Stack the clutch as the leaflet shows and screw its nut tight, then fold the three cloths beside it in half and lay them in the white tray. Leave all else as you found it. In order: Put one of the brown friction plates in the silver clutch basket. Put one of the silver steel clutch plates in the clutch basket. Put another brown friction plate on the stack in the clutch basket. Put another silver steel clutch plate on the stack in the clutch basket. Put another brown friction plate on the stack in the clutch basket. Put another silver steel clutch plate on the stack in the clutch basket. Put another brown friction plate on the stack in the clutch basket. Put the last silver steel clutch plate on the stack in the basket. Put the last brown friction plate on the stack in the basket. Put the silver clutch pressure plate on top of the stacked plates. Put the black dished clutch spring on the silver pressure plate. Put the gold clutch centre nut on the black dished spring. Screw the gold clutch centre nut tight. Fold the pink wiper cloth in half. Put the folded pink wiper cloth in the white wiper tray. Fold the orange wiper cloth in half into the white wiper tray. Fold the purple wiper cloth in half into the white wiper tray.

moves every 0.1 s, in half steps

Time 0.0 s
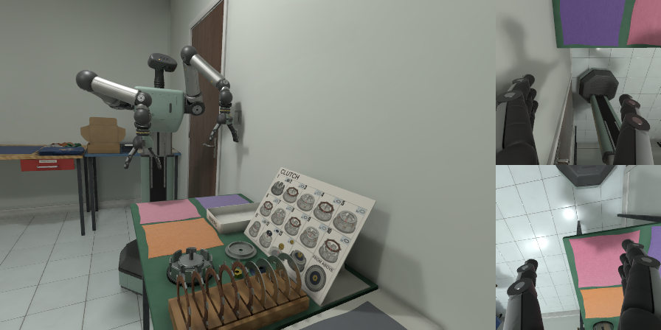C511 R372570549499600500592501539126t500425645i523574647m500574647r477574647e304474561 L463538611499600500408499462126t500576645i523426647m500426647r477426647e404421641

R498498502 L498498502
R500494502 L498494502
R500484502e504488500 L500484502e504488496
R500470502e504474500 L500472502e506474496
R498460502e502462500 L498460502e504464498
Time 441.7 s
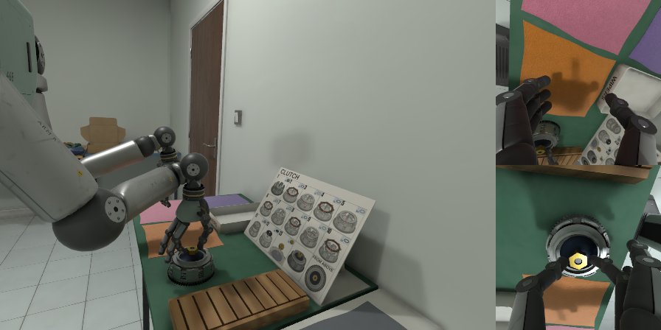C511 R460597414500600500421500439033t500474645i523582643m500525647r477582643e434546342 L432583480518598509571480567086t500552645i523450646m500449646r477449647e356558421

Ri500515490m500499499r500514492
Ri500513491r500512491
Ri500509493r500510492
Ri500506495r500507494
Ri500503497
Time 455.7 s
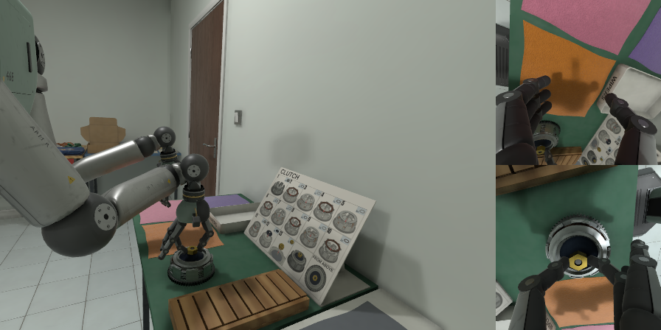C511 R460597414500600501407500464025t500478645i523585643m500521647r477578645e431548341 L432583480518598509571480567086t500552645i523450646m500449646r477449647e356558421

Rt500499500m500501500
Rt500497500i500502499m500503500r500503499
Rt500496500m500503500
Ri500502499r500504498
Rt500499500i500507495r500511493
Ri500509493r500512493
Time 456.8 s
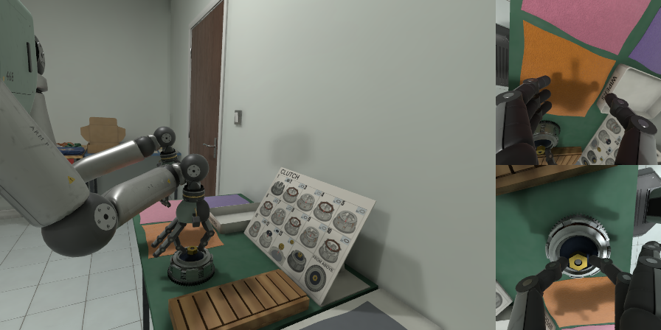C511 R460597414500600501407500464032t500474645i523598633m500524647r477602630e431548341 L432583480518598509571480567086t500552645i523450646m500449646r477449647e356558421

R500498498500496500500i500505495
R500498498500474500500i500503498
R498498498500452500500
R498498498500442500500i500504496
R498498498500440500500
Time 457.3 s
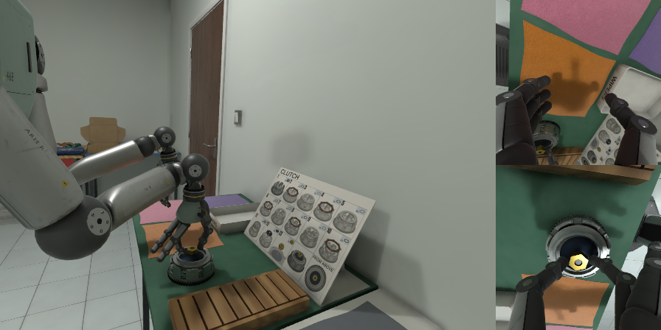C511 R460597414499600500426500433032t500474645i523601631m500524647r477602630e429549341 L432583480518598509571480567086t500552645i523450646m500449646r477449647e356558421

R498498498502440500500
R498498498502442500500
R498500498500440500500
R500498498500440498500
R500498498500442498500
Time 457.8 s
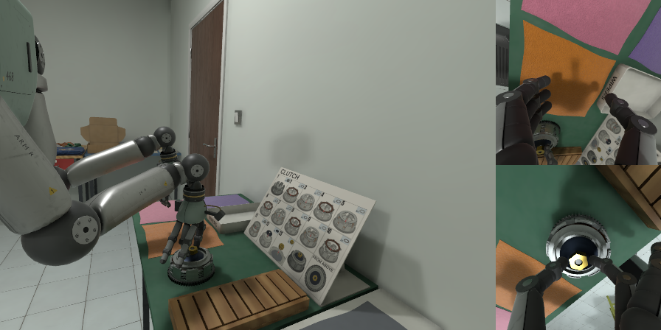C511 R460597414500600500474500403032t500474645i523603629m500524647r477602630e424551339 L432583480518598509571480567086t500552645i523450646m500449646r477449647e356558421

R500500496500442500500
R498498498500440500500
R498498498500440500500
R498500498500440500500
R500500498502440500500
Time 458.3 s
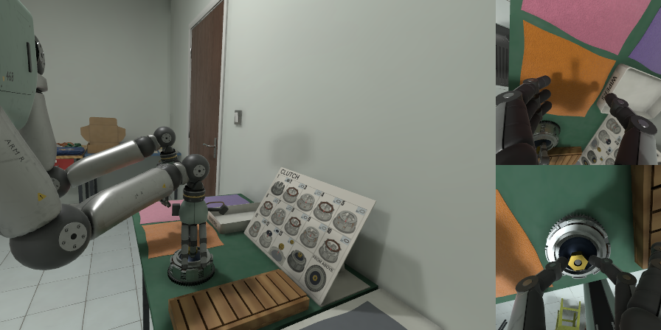C511 R460597414499600499531500405032t500474645i523603629m500524647r477602630e421553339 L432583480518598509571480567086t500552645i523450646m500449646r477449647e356558421

R498498500502442500500
R498498498500442500500
R498498498500440500500
R500498498500444500500
R498498498500466500500
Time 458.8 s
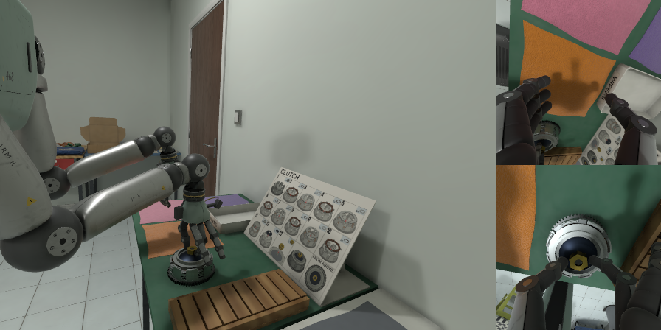C511 R460597414500600499575500434032t500474645i523603629m500524647r477602630e418554339 L432583480518598509571480567086t500552645i523450646m500449646r477449647e356558421

hold
hold
R500500498
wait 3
Rt500505500m500496500
Rt500506500m500494500
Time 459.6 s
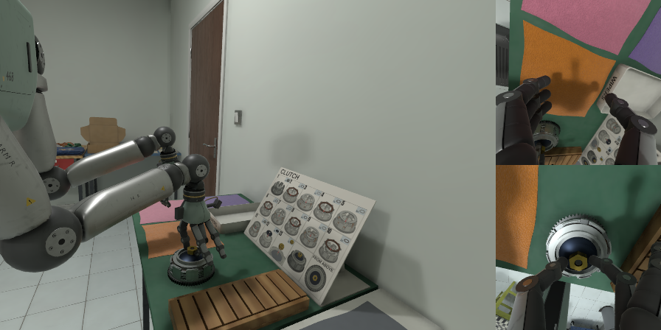C511 R460597414499600499576500435031t500475645i523603629m500524647r477602630e417554339 L432583480518598509571480567086t500552645i523450646m500449646r477449647e356558421

Rt500506500
Rt500506500m500494500
Rt500503499i500499501m500496499
Rt500506498i500497503m500491497r500498502
Rt500507497i500494505m500489496r500494505
Rt500509497i500494505m500488496r500492507
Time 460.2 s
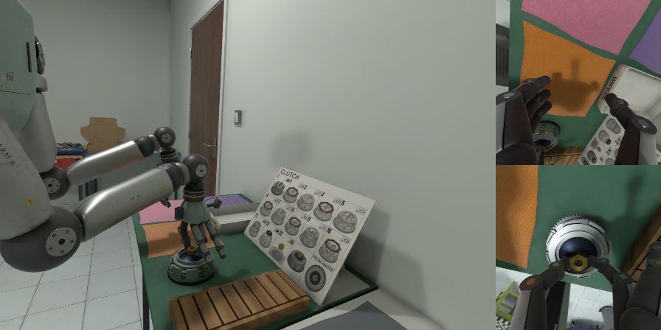C511 R460597414500600499576500435023t500479646i523600631m500520647r477600631e417554339 L432583480518598509571480567086t500552645i523450646m500449646r477449647e356558421

Ri500494505r500492506
Ri500494505r500493505
Ri500493505r500495504
hold
Ri500493504r500501499
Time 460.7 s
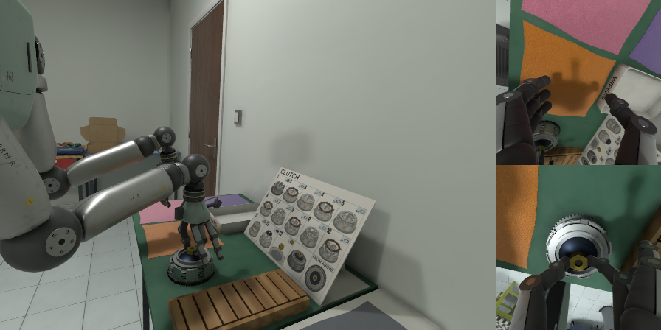C511 R460597414500600499576500435022t500480645i523591638m500519647r477589640e417554339 L432583480518598509571480567086t500552645i523450646m500449646r477449647e356558421

Ri500493504
Ri500493504r500499500
Ri500493504r500496502
Ri500494503r500495503
Rr500494503
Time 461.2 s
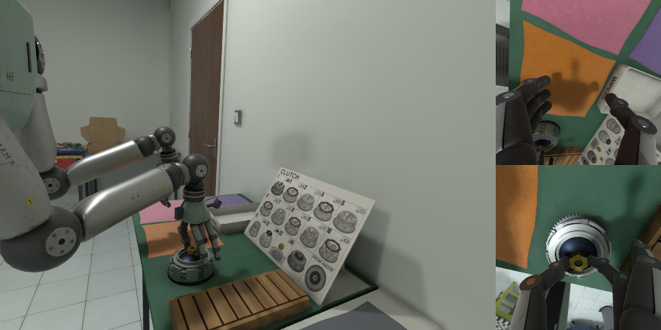C511 R460597414500600499576500435022t500480645i523581644m500519647r477586641e417554339 L432583480518598509571480567086t500552645i523450646m500449646r477449647e356558421

hold
Ri500498501
R500498498500516500500i500498501r500496502
R500498498500546500500
R500498498500566500500
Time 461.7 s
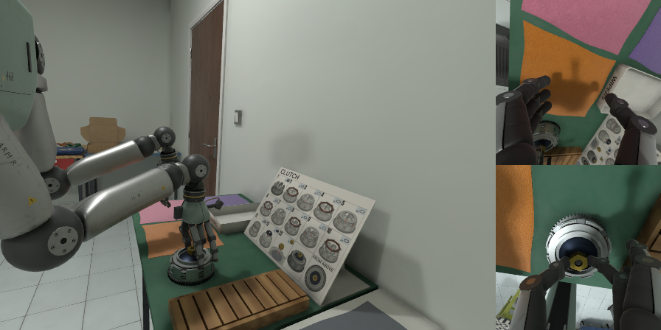C511 R460597414499600499565500424022t500480645i523578645m500520647r477580644e418553339 L432583480518598509571480567086t500552645i523450646m500449646r477449647e356558421

R500498498500572500500
R500496496500572500500
R500498496500572500500
R500498498500572500500
R498496498500572498500
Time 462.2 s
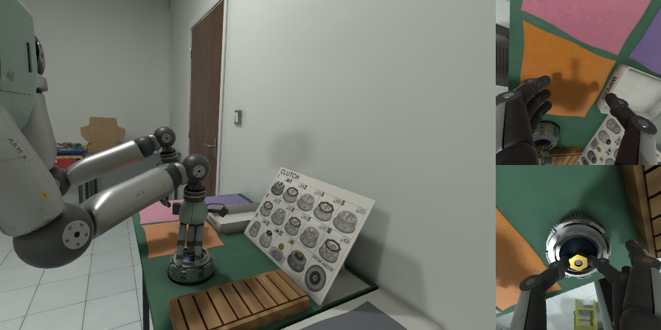C511 R460597414499600500501500400022t500479645i523578645m500519647r477579645e422552339 L432583480518598509571480567086t500552645i523450646m500449646r477449647e356558421

R498498498500570498500
R500498498500570500500
R500496498500572500500
R498498498500572500500
R500498498502570500500
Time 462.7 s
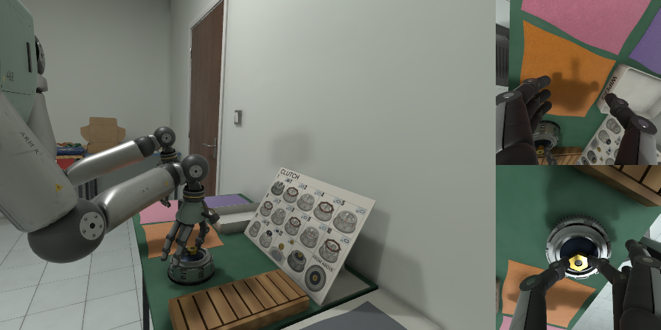C511 R460597414500600500438500422022t500479645i523578645m500519647r477579645e427550340 L432583480518598509571480567086t500552645i523450646m500449646r477449647e356558421

R498496496502572500500
R498496496500572500500
R500498498500554500500
R498498498500526500500
hold
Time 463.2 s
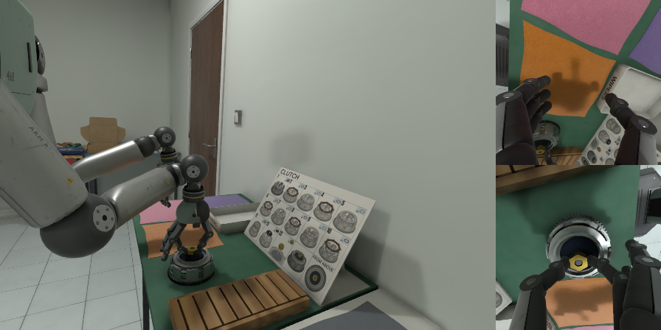C511 R460597414500600501407501464022t500480645i523578645m500519647r477579645e430548341 L432583480518598509571480567086t500552645i523450646m500449646r477449647e356558421

hold
R498498498500500500500t500506498m500491497
Rt500502499m500497499
Rt500499500m500501500
hold
Rt500499500m500501500
Rt500499500m500501500
Rt500497500m500503500
Rt500495500m500504500
Ri500502499r500502499
